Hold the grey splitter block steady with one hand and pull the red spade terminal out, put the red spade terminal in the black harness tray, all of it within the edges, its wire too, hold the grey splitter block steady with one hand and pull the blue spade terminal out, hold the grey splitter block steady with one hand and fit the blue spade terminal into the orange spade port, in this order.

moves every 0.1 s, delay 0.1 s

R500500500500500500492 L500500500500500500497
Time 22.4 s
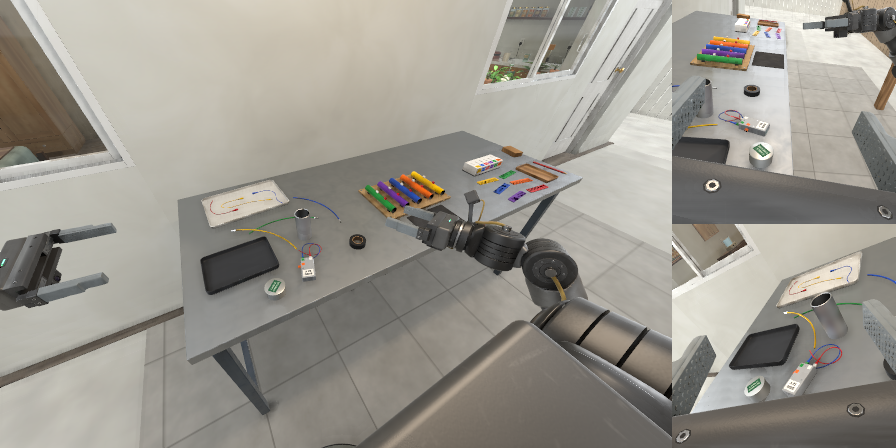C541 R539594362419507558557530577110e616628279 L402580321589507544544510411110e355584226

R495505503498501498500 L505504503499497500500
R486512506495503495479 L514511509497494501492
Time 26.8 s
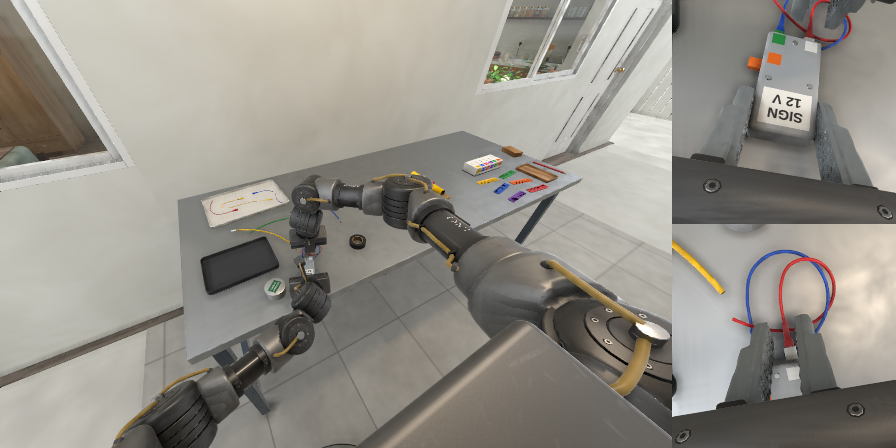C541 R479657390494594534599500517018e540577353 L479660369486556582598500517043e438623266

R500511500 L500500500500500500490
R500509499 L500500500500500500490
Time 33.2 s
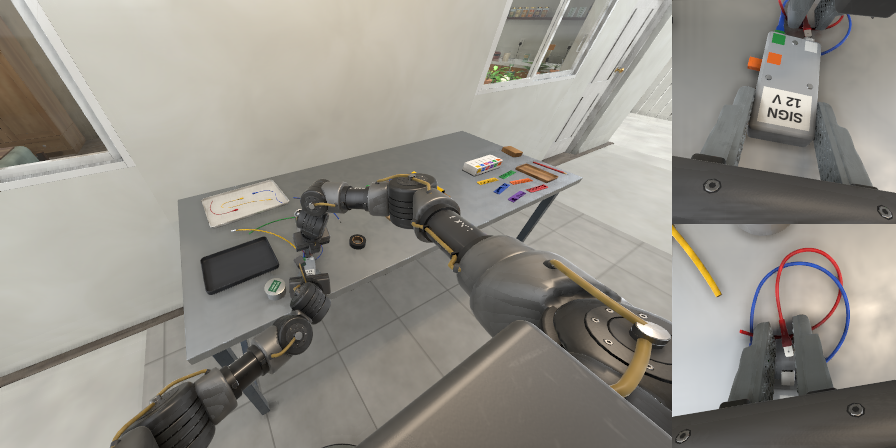C541 R479661394488594533593500536015e543577354 L480660369488556582599500514043e437623266

R500501500500500500485
hold
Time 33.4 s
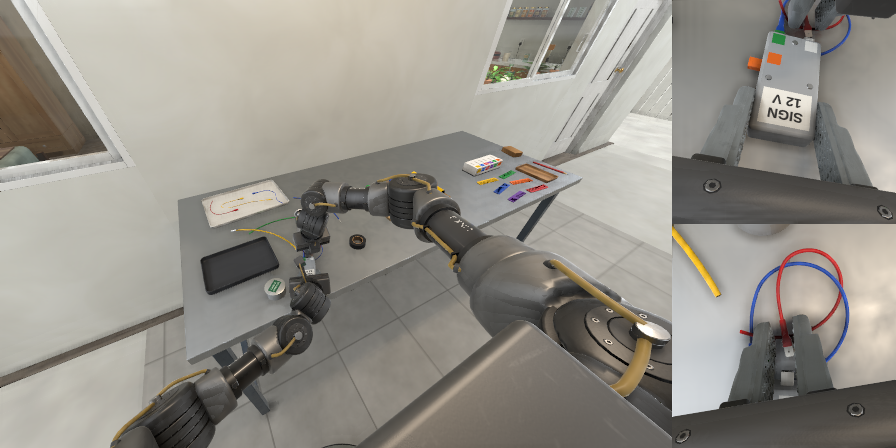C541 R479661394488594533593500536015e543577354 L480660369488556582599500514043e437623266

hold
hold
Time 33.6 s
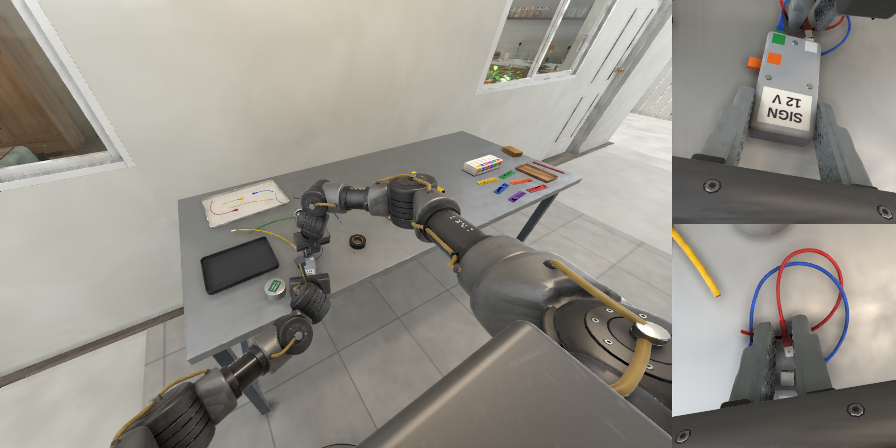C541 R479661394488594533593500536008e543577354 L480660369488556582599500514043e437623266

hold
R499500500
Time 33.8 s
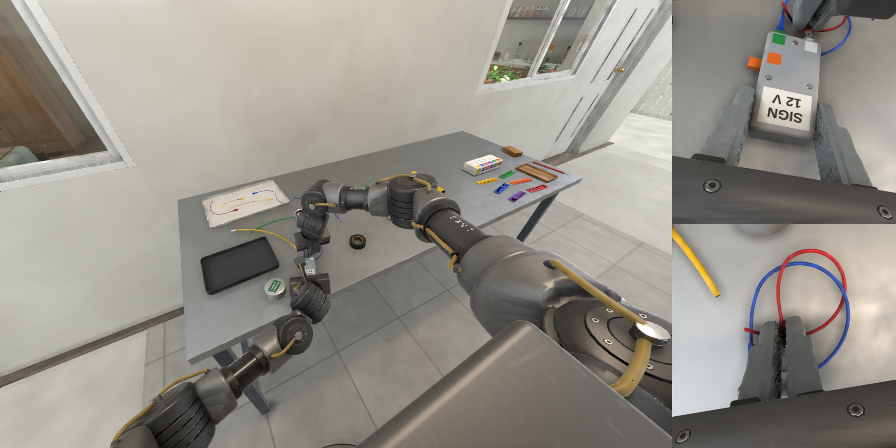C541 R479661394488594533593500536006e543577354 L480660369488556582599500514043e437623266

hold
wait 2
R498487500501499500500
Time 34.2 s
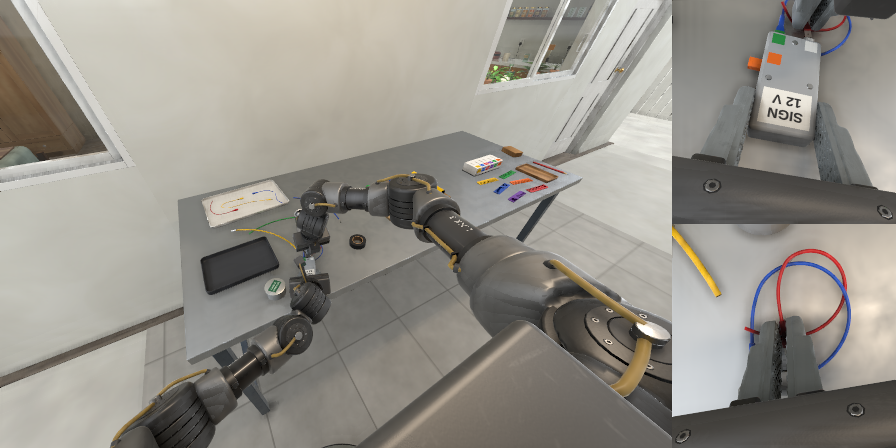C541 R479661394488594533593500536006e543577354 L480660369488556582599500514043e437623266

R496472500503497501500
R494456500504496503500
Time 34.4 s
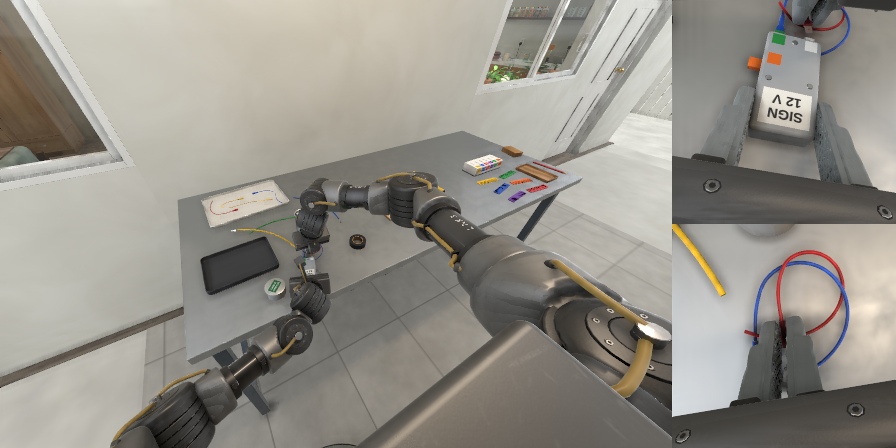C541 R478656393487593534593500537006e544575354 L480660369488556582599500514043e437623266

R493448499505496503500
R491442499506495503500
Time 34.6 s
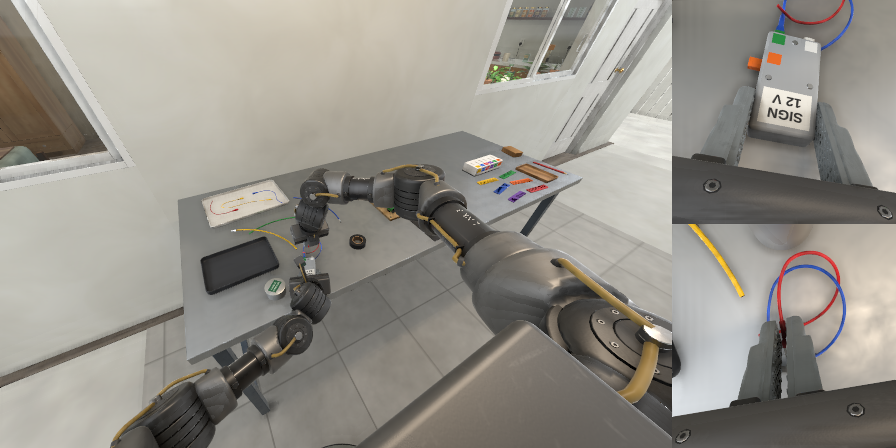C541 R477649393484592536592501539006e546572355 L480660369488556582599500514043e437623266

R488443498507495503500 L501500500500501500500
R479448494507494504500 L504500500500504500500
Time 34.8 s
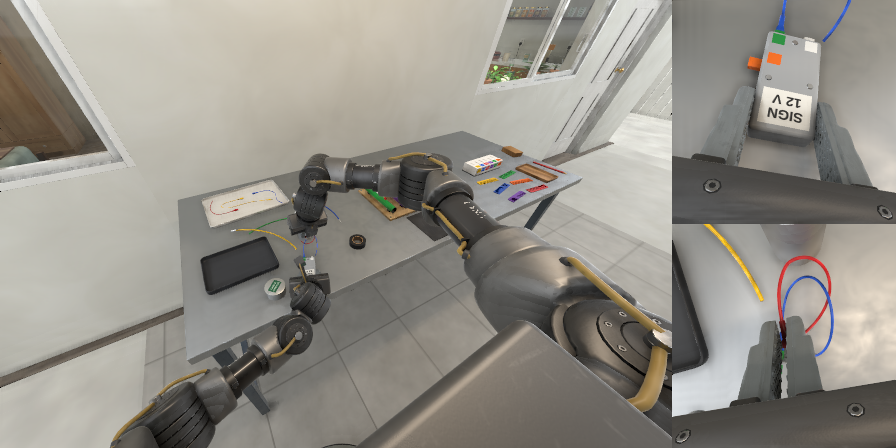C541 R476637393481590540590500543006e547567356 L480660369488556582599500514043e437623266

R468455491508494504500e486476500 L507500500500508500500
R457470486507494504500e474483497 L510500499500512500500
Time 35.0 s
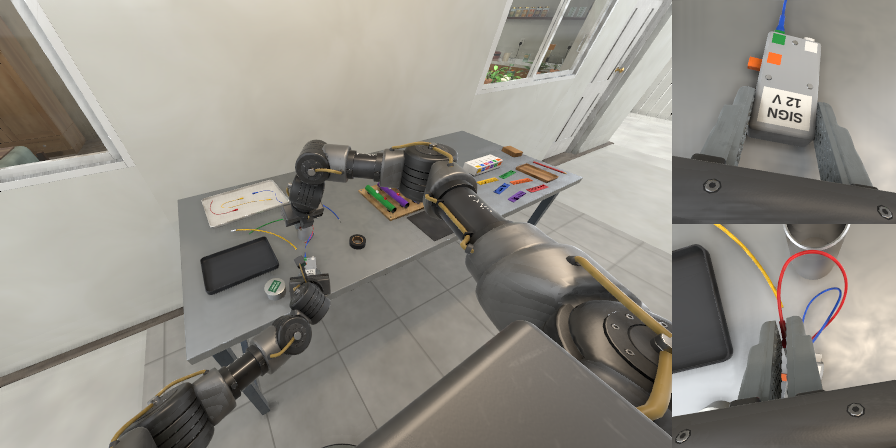C541 R471627392476587543589501546006e548561356 L481660369491556582599500511043e436624265

R448483483507494504500 L512500499500514500500
R444494481507495504500 L510500499500512500500
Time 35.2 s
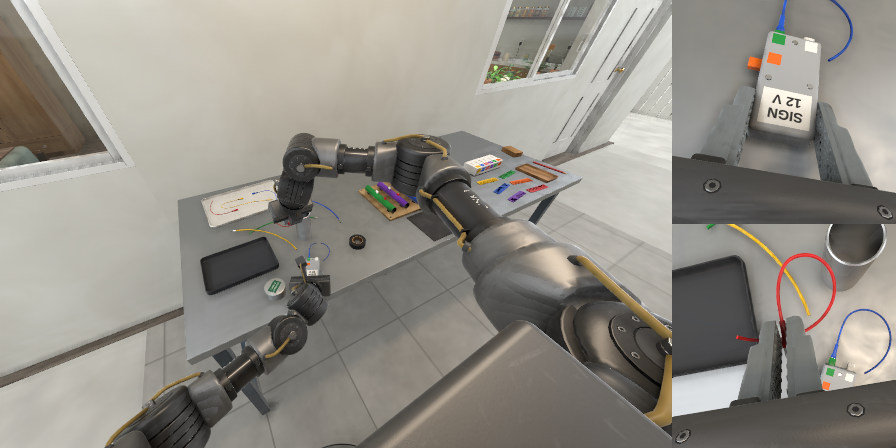C541 R462621389472584546587501550006e543557356 L483660369498556583600500502043e435624265

R444500482507495504500 L508500499500509500500
R449512483506495503500
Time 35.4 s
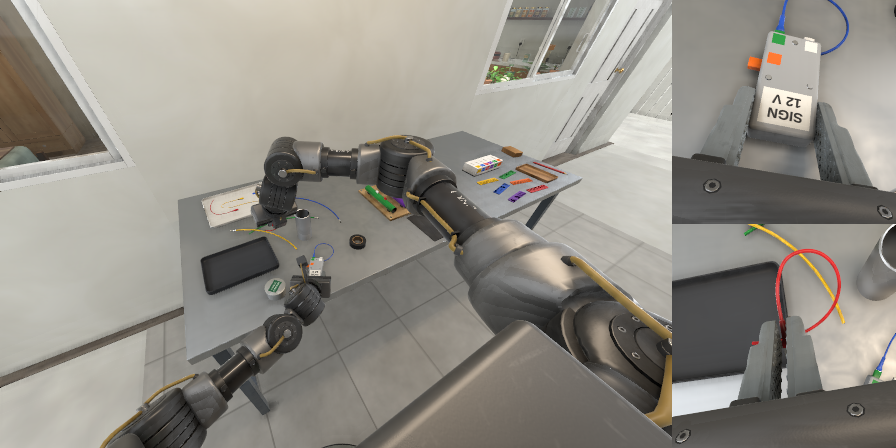C541 R448621384468580550584500554006e531558354 L486660368506556583600500493043e433625264

R454525484506496503500 L502500500500502500500
R466540488
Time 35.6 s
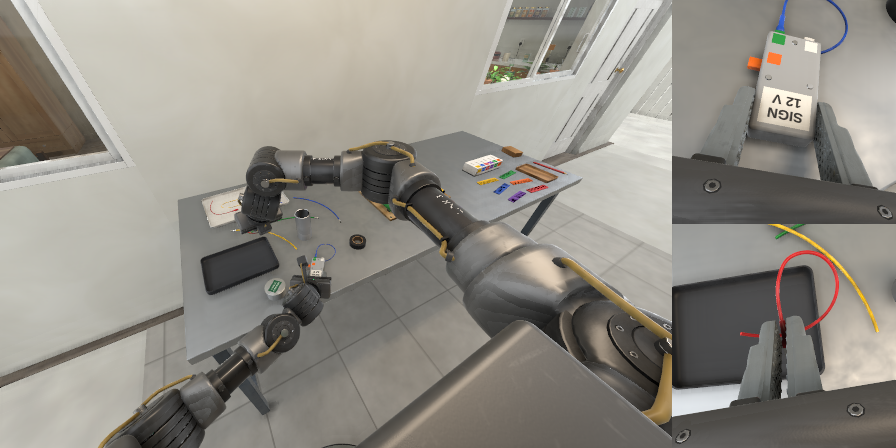C541 R440623382466578552583500556006e527559352 L486660368507556583600500492043e433625264

R479550492502499502500
R489557496
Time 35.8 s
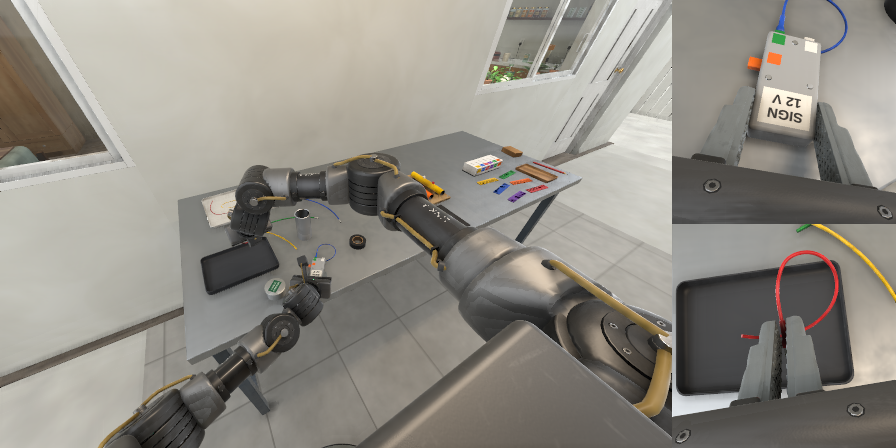C541 R434632380464577553582499557006e520564350 L486660368507556583600500491043e433625264

R493557497
R495550498
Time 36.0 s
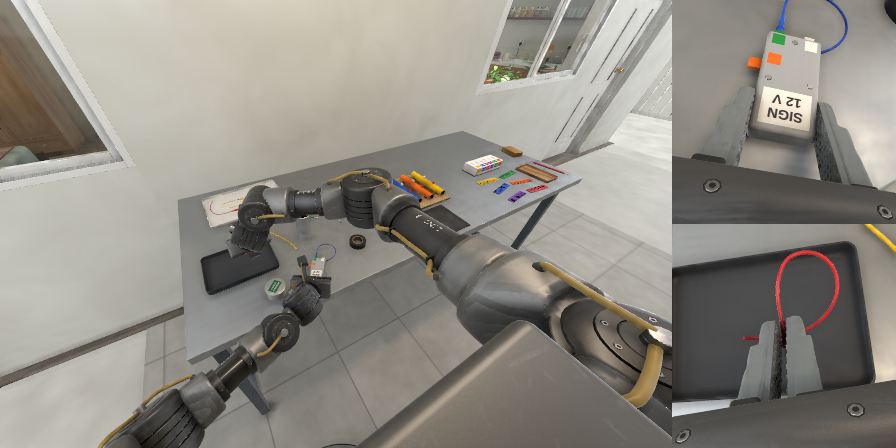C541 R431646379464577553582500557006e517574347 L486660368507556583600500491043e433625263

R497541498
R498529499
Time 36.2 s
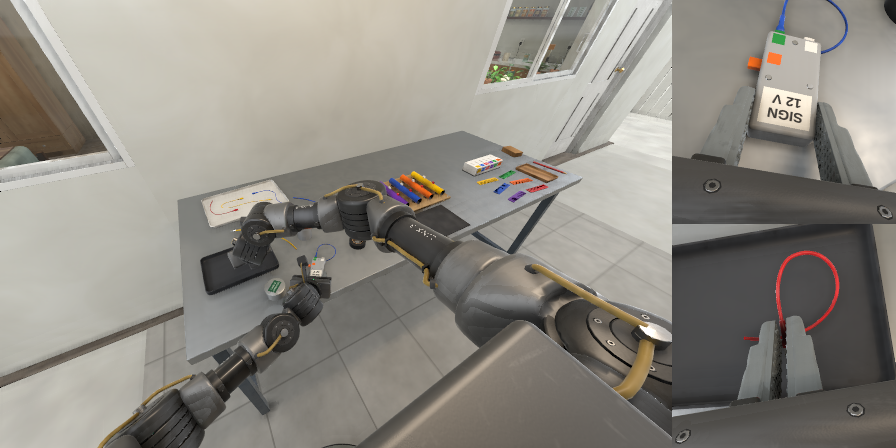C541 R430652378463576553582500557006e516577346 L486660368507556583600500491043e433625263

R500520500
R501510500
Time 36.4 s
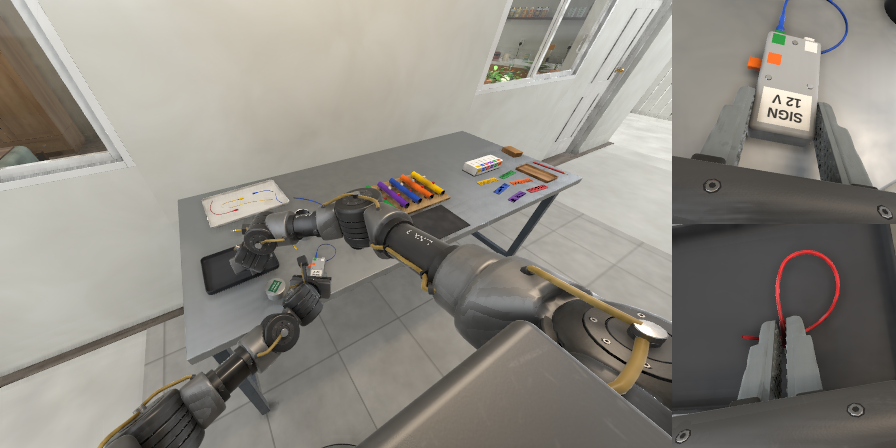C541 R430658378463576553582500557006e515582344 L486660368507556583600500491043e433625263

R501504500
hold
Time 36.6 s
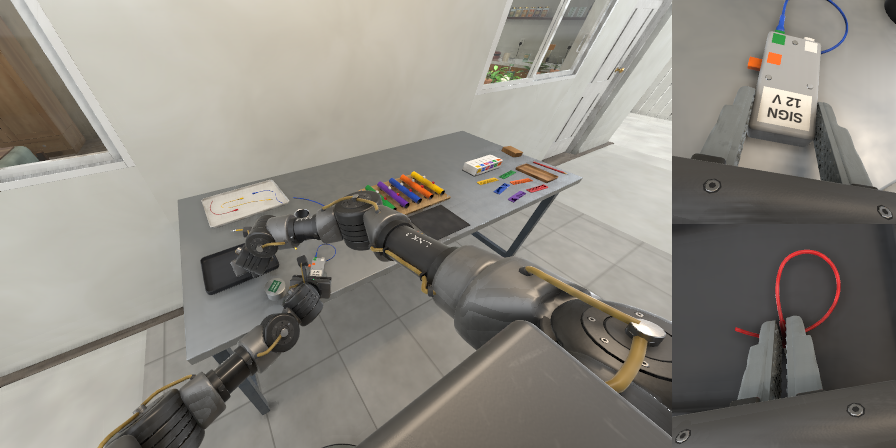C541 R430659378463576553582500557006e515583344 L486660368507556583600500491043e433625263

hold
R500500500500500500512
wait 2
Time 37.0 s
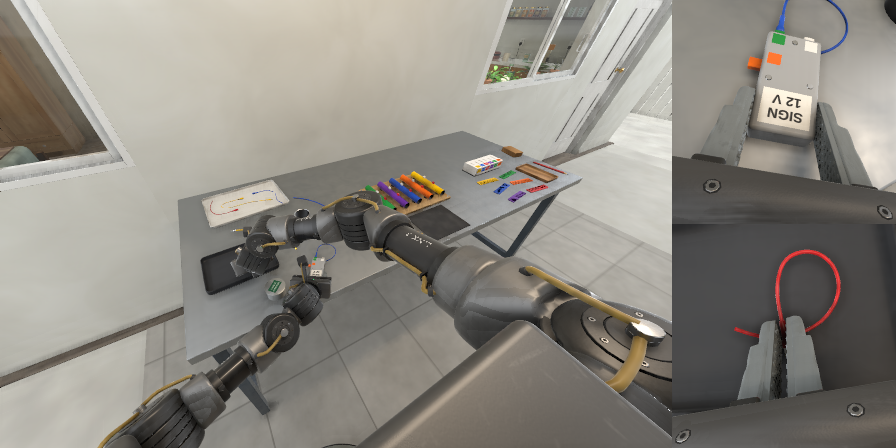C541 R430659378463576553582500557006e515583344 L486660368507556583600500491043e433625263

hold
hold
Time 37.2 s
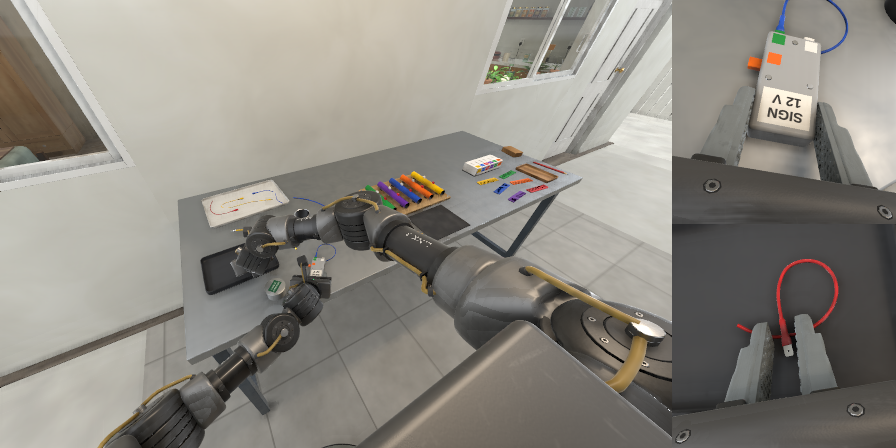C541 R430659378463576553582500557018e515583344 L486660368507556583600500491043e433625263

hold
R500493500
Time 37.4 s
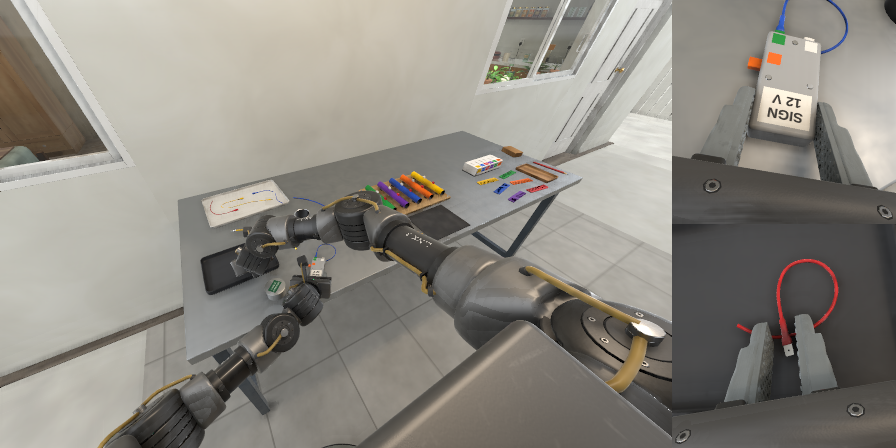C541 R430659378463576553582500557018e515583344 L486660368507556583600500491043e433625263

R500480500
R500463500
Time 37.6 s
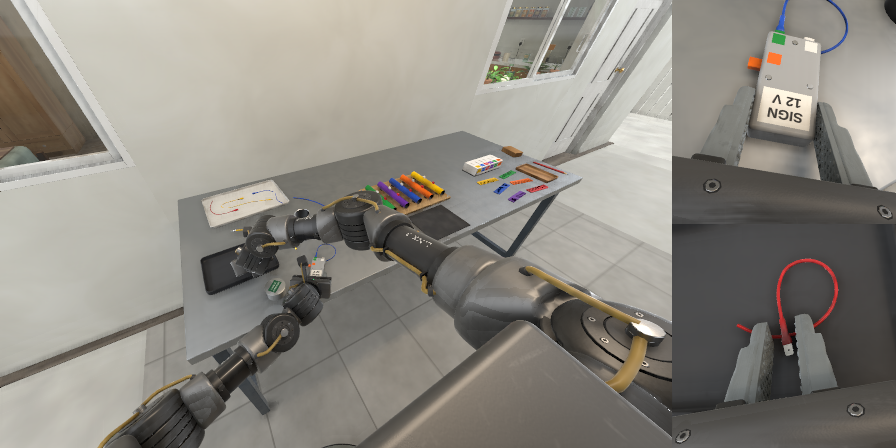C541 R430659378463576553582500557018e516582344 L486660368507556583600500491043e433625263

R500451500e501470508
R501443500e501464508
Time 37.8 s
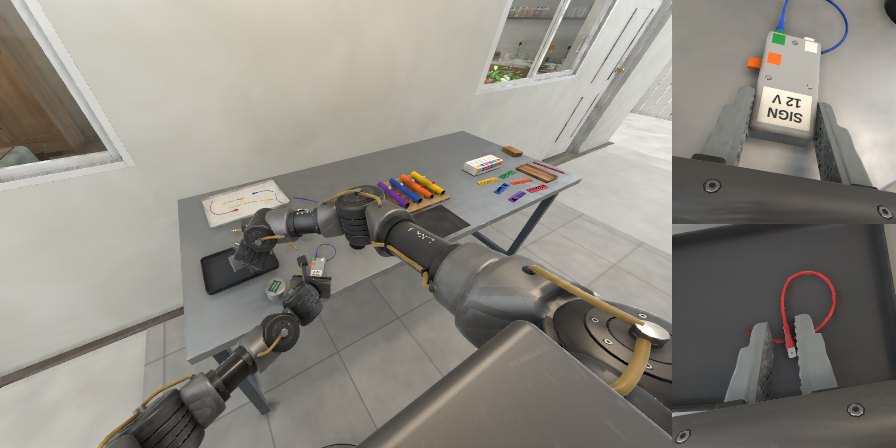C541 R430650378463576553582500557018e517575346 L486660368507556583600500491043e433625263

R502441500
R510449502497503499500
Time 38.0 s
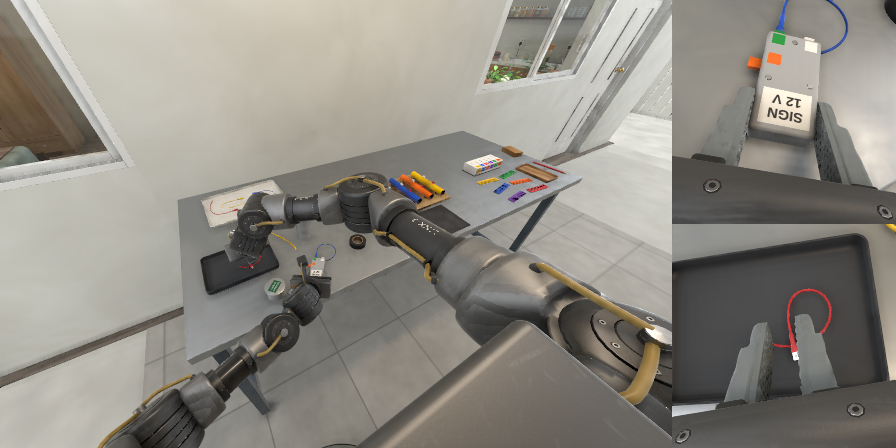C541 R430641378463576553582500557018e517571347 L486660368507556583600500491043e433625263

R523465506493507498500
R536482509490511497500
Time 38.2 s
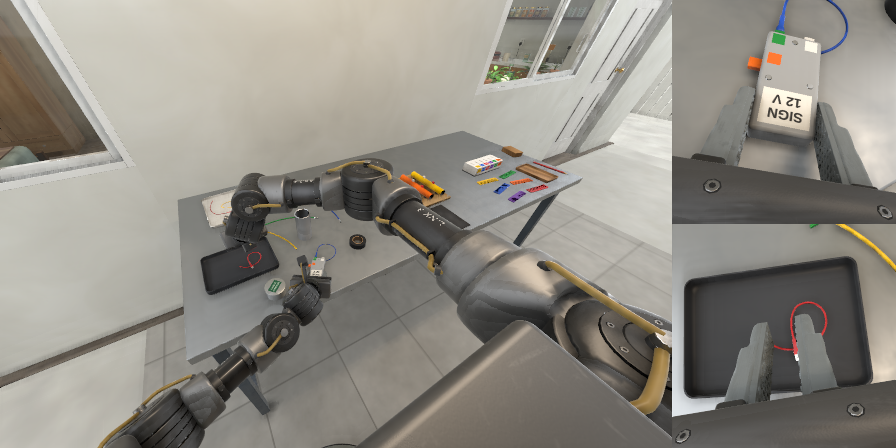C541 R432630379464577553583500556018e518565349 L486660368507556583600500491043e433625264

R546494511488514496500e518485508
R550501512487515496500e521479509
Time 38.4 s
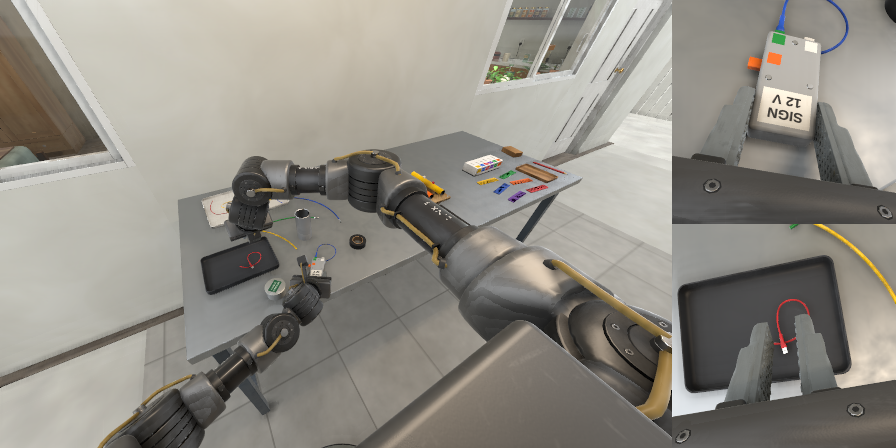C541 R441625381470582549588503548018e523560351 L486660368507556583600500491043e433625264

R552504512486516495500e521472507 Le501498500
R550507511486516496500e518473506
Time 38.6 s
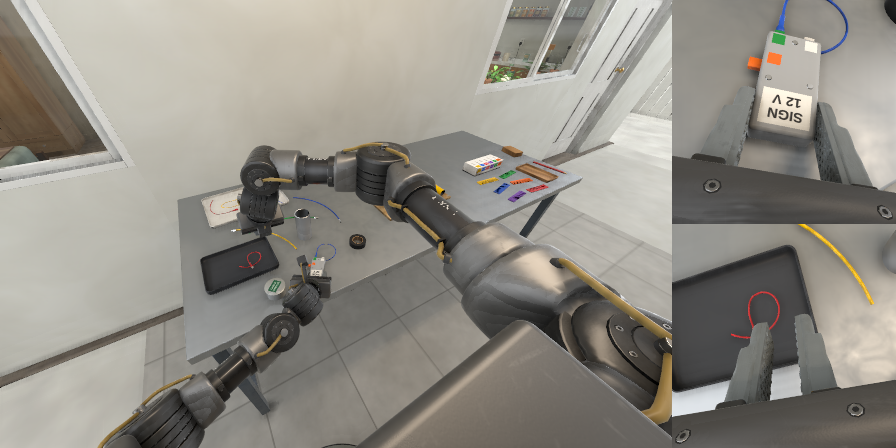C541 R448625382475585546591504541018e525558352 L486660368507556583600500491043e433625263

R547511509486516496500e517479504
R544517509486515496500e513487503
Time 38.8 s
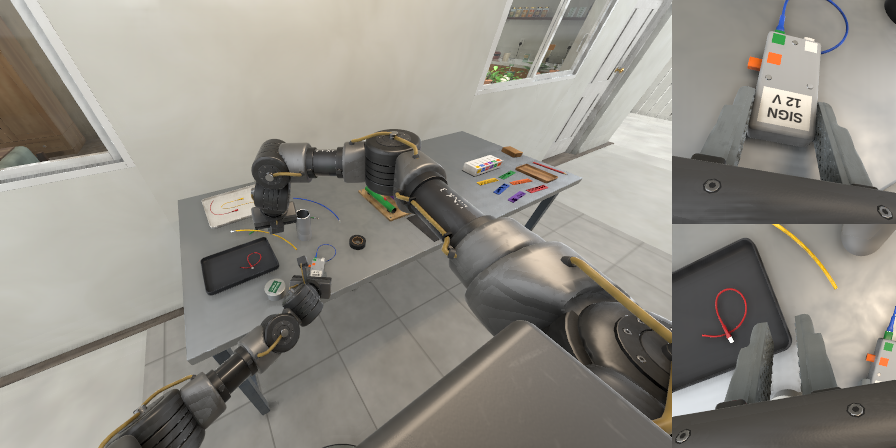C541 R461627385484591538596505527018e531551354 L486660368507556583600500491043e433625264

R541524508486515496500e511500503
R537531507487515496500
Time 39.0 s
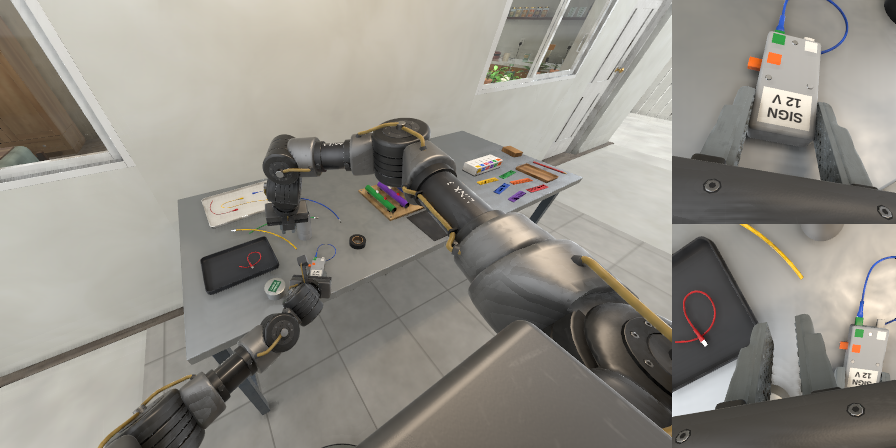C541 R467629386489594533598505519018e532549354 L486660368507556583600500491043e433625264

R534537506487515496500
R529540505488514496500
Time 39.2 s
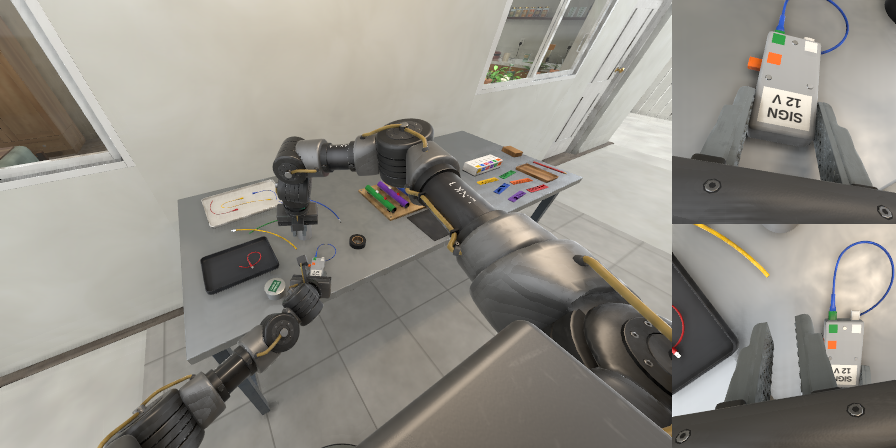C541 R475636388494597525600504508018e534552355 L486660368507556583600500491043e433625264

R523543503490512497500
R515541502493508498500
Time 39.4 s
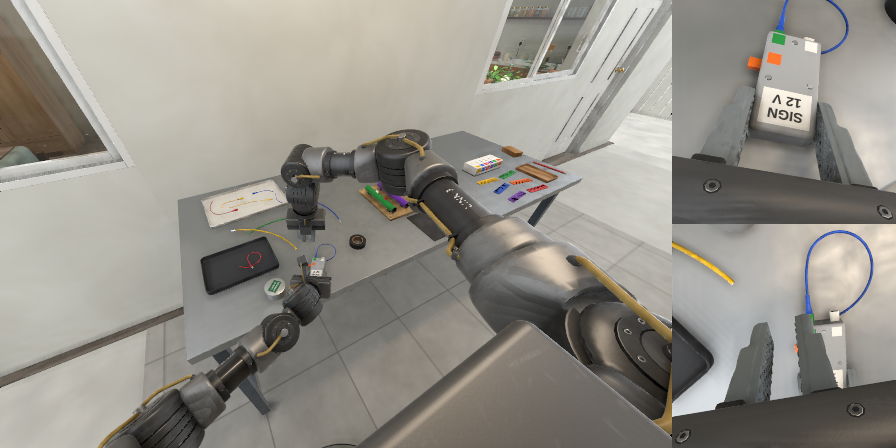C541 R481644389498599517600502498018e534557355 L486660368507556583600500491043e433625263

R508535501
R502527500
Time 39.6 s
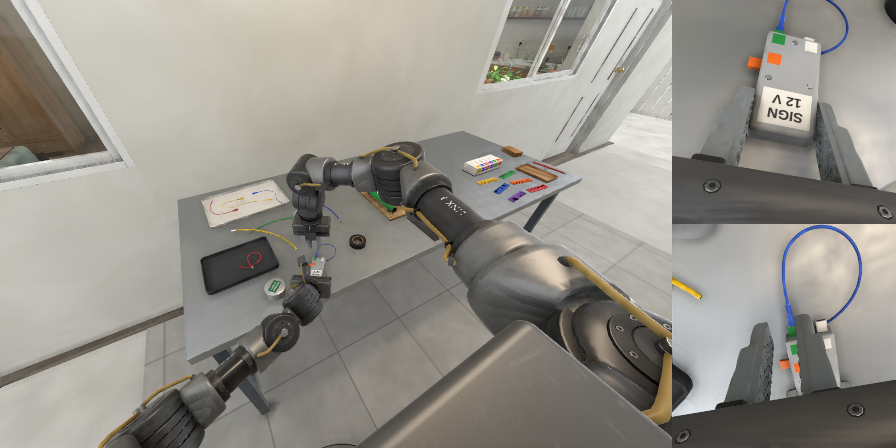C541 R484652389501599511600500492018e533562354 L486660368507556583600500491043e433625263

R500521499
R499513500
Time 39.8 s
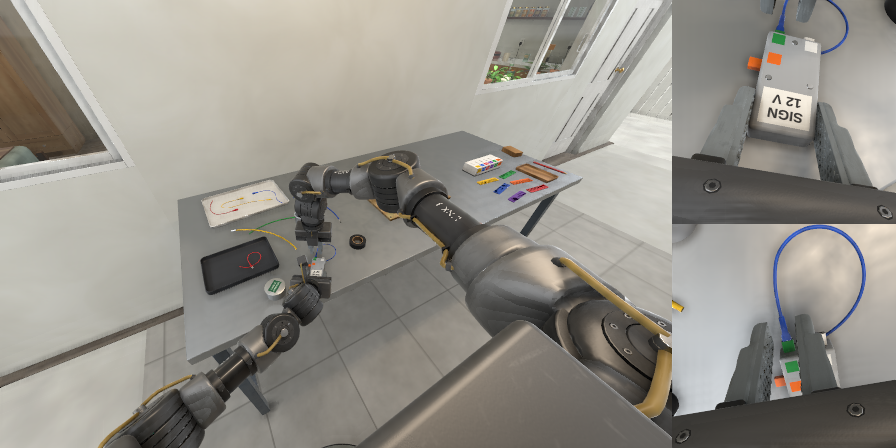C541 R485658389501599510600500491018e532566353 L486660368507556583600500491043e433625263

R500507500
hold
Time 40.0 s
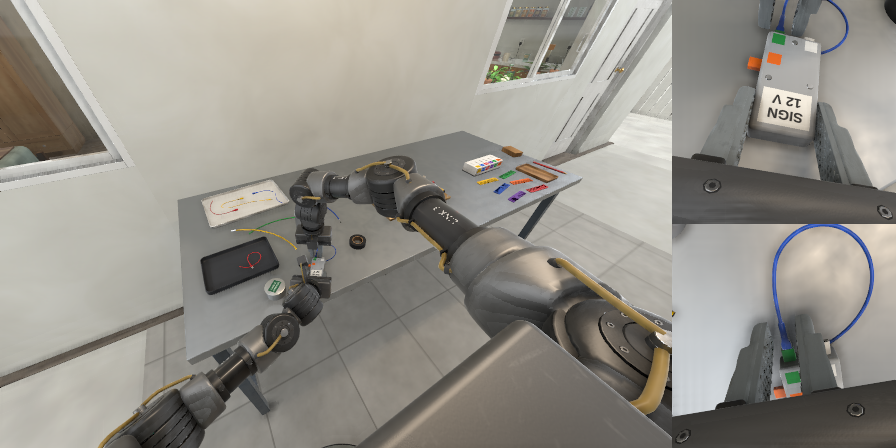C541 R485661389501599510600500491018e532568353 L486660368507556583600500491043e433625263

hold
hold
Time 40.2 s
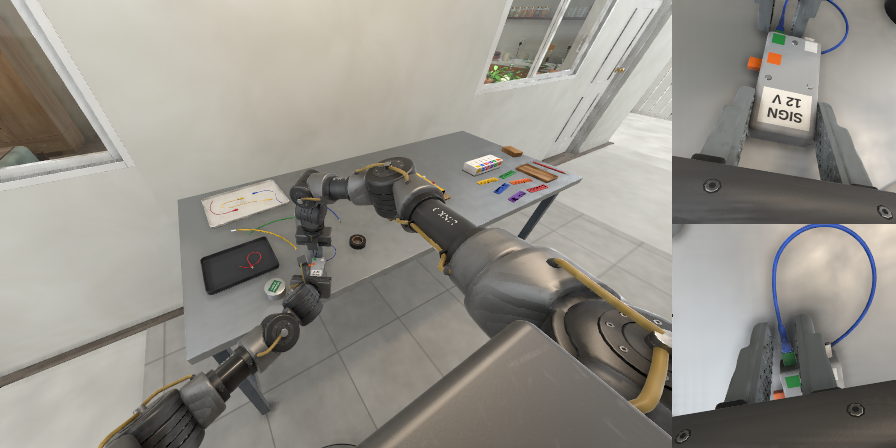C541 R485662389501599510600500491018e532569353 L486660368507556583600500491043e433625263

R500499500500500500482 L500501500
L500502500
R500500502 L500502499
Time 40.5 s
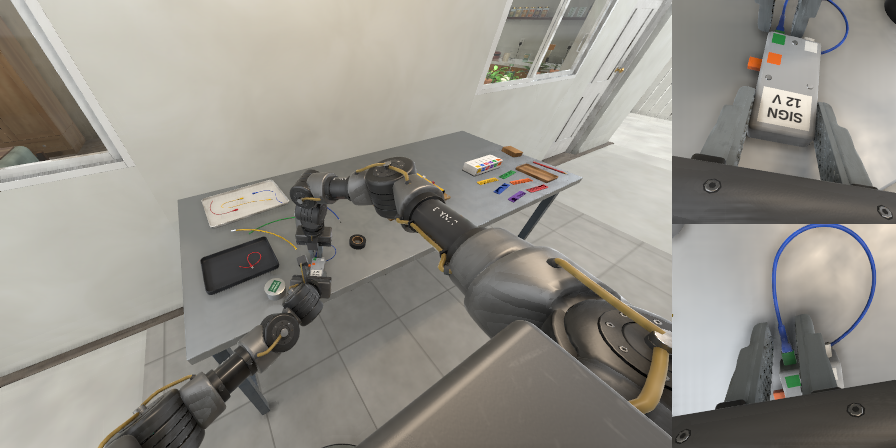C541 R485661389501599510600500491011e532569353 L486660369507556583600500491043e433625264

R500500504
R501500508 L500502498
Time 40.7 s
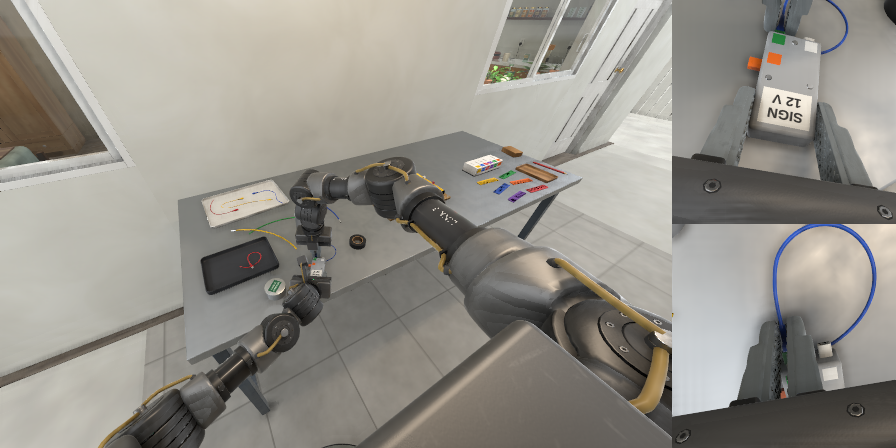C541 R485662390501600510600500491006e531569353 L486660369507556583600500491043e433625264

R501500511 L500502497
R502500514 L500502496
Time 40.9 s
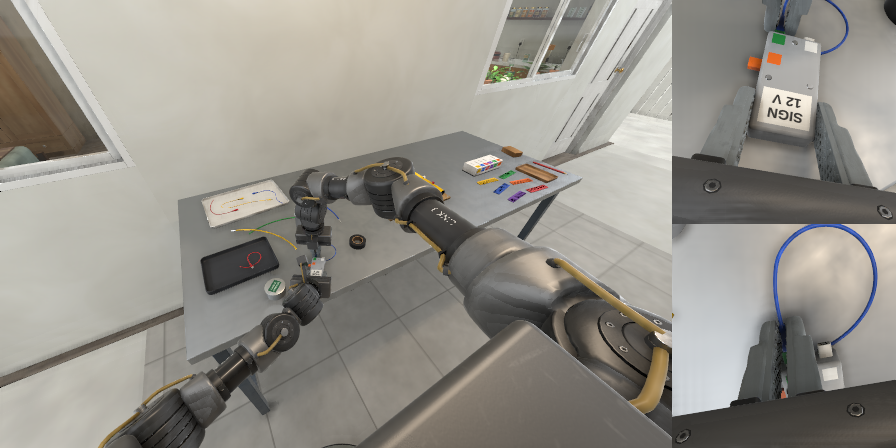C541 R485661390501600509600500492006e531569353 L486660369507556583600500491043e433625264

R502500515
R502500514 L500502496
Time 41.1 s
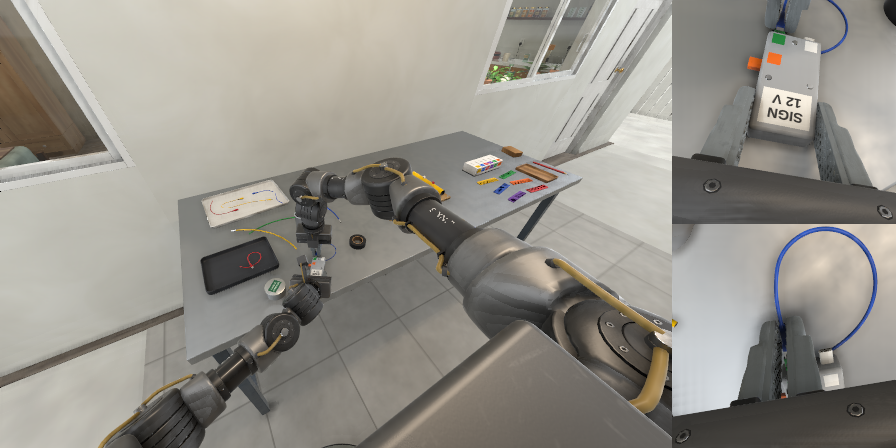C541 R486661393501599510600500491006e529569352 L486660368507555583600500491043e432625263

R500500509 L500502500
R500500508 L500502501
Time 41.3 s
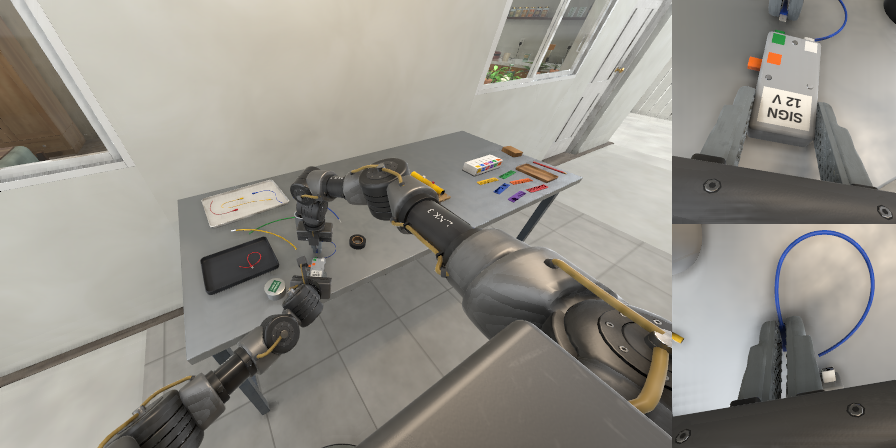C541 R486661395501599510600500491006e528569352 L486660368507556583600500491043e432625263

R500500507 L500502502
R500501505
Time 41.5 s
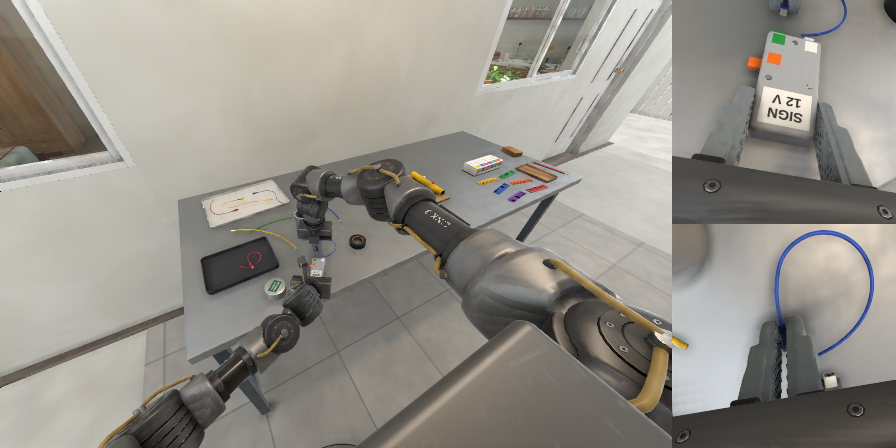C541 R486661397501599510600500491006e526569352 L487660368507556583600500491043e433625264

hold
hold
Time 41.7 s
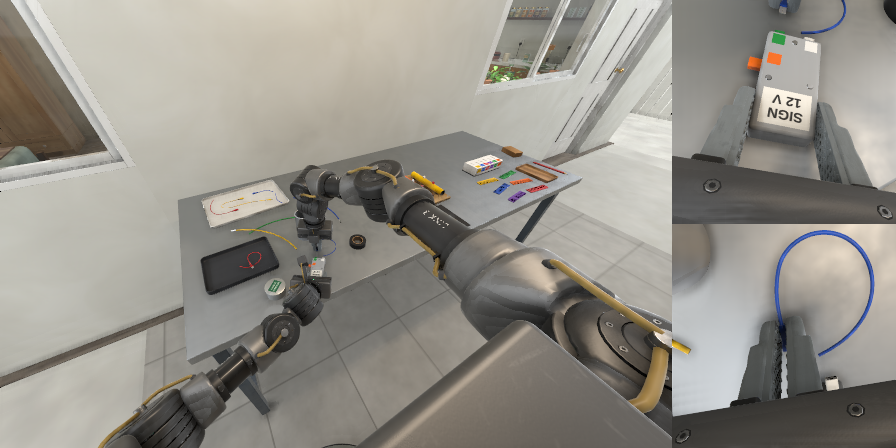C541 R486661397501599510600500491006e526569351 L487660368507556583600500491043e433625264

hold
R498499499500496500500
R496498497500491500500
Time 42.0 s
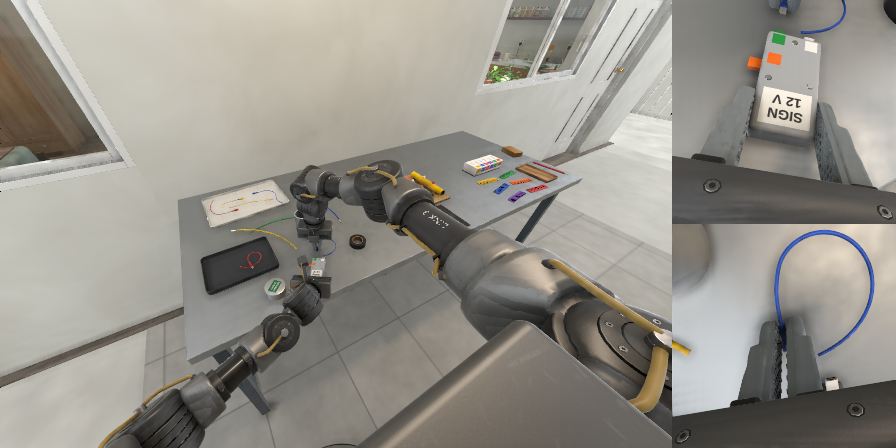C541 R486661397501599510600500492006e526570351 L486660368507556583600500491043e433625264

R493496496500485500500
R491495495500482500500
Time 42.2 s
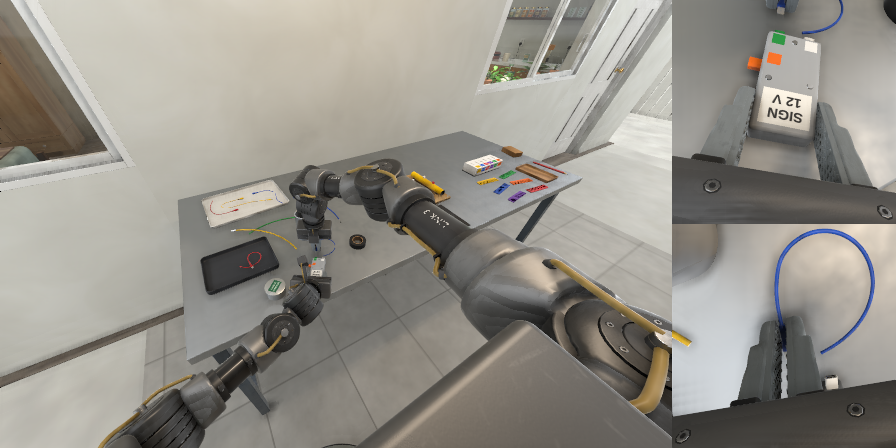C541 R484661396500599511600500502006e526568352 L487660368507556583600500491043e433625264

R489494494500480500500
R489495493500479500500
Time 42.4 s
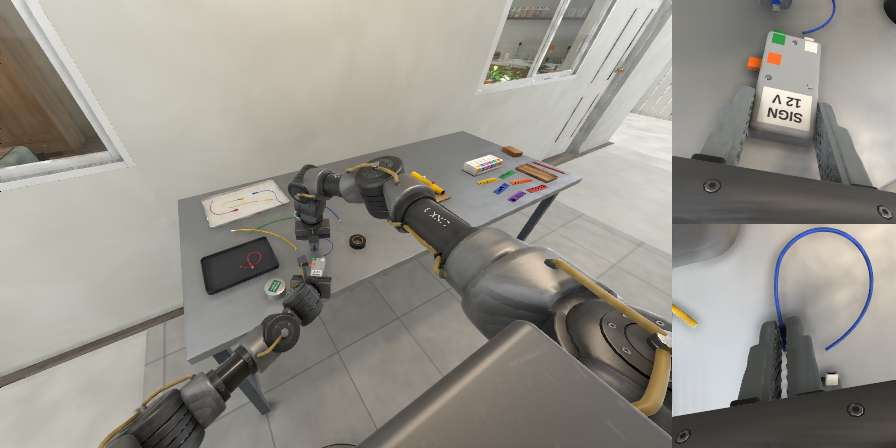C541 R482660395499599511599500512006e526568352 L486660368507556583600500491043e433625264

R490495493500480500500
R490496494500480500500
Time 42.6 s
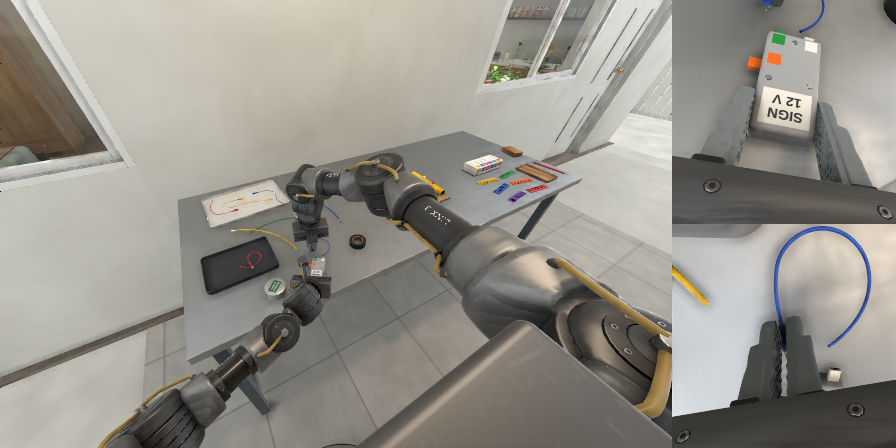C541 R480658394497599511595499530006e526565352 L487660369507556583600500491043e433625264

R491497493500480500500
R491498493500479500500
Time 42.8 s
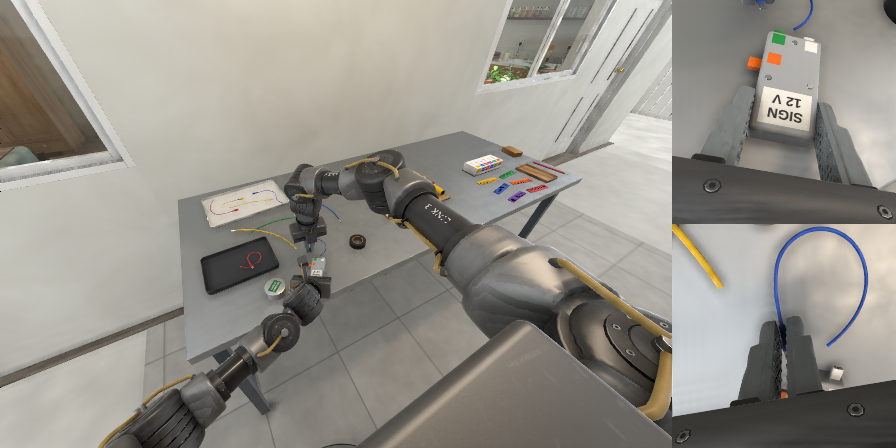C541 R478658393496599510592499540006e526565352 L486660369507556583600500491043e433625264

R492498493500480500500
R492498493499480500500
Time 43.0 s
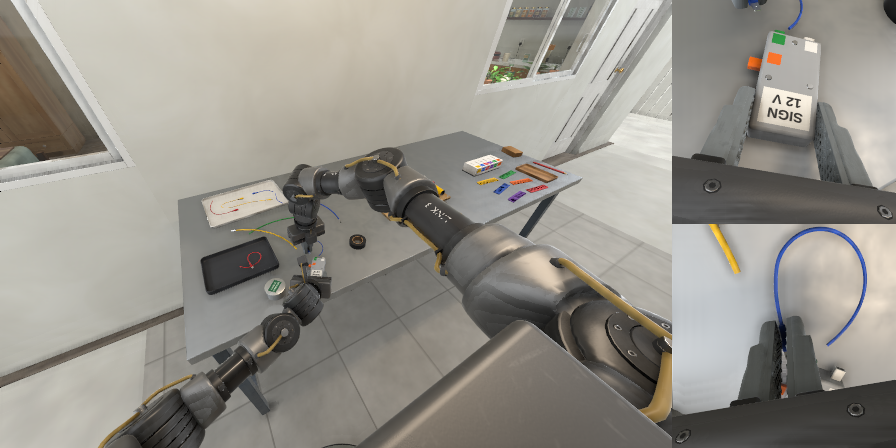C541 R477657391495599510585499553006e526564352 L487660369507556583600500491043e433625264

R492499492499479500500
R492500491500479500500
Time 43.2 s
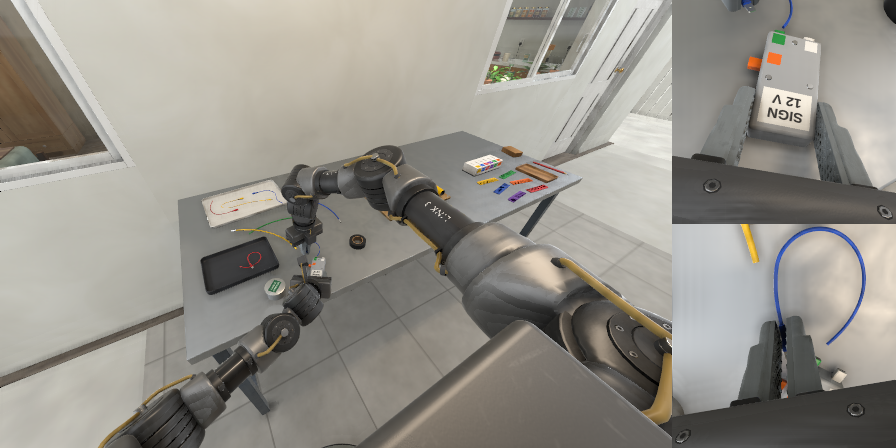C541 R475657390494599508577500564006e526563352 L487660369507556583600500491043e433625264

R493502490500480500500
R494502490500480500500
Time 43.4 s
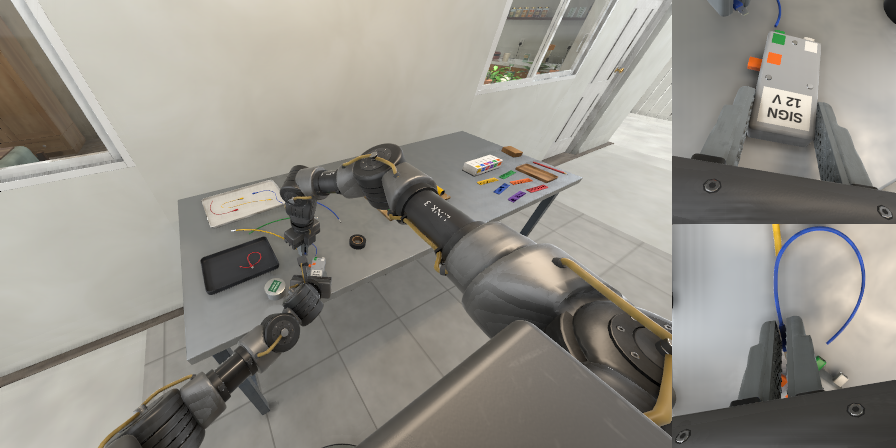C541 R474657388493599508567499575006e526562352 L487660369507556583600500491043e433625264

R494503490500480500500
R495504490500480500500
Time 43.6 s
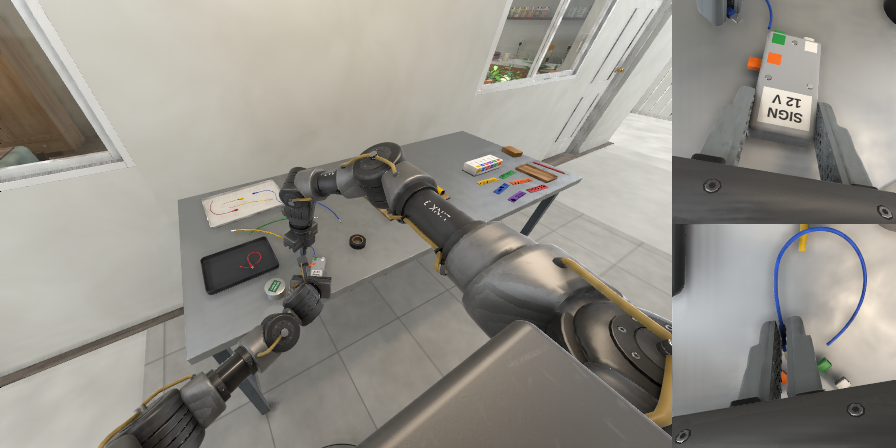C541 R472658386492599506555499583006e525561352 L487660369507556583600500491043e433625264

R495505489500480500500
R495506489500479500500e496495499
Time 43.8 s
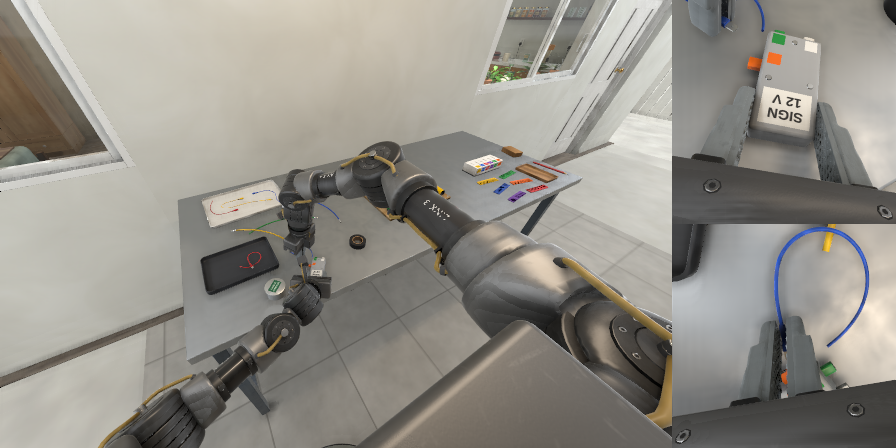C541 R471659383491599505540499592006e525561352 L487660369507556583600500491043e433625264

R496506490500479500500
R497505491499480500500
